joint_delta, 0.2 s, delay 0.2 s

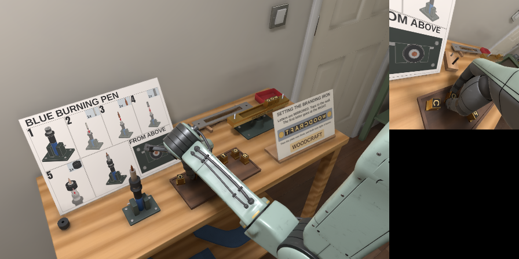R joints -30 3 103 -33 -88 59, 541 145 859, 0 0 -100, 83 -56 0, 4, tips 20 39 149, 21 72 150, 8 53 86, -14 48 77. Torso joints 716. Base. Camera -63 294 1532, 75 -19 -63, -26 -96 -2

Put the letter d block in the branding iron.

R555499559532504393496t502517495i503484495m500500494r500501495 B500500500
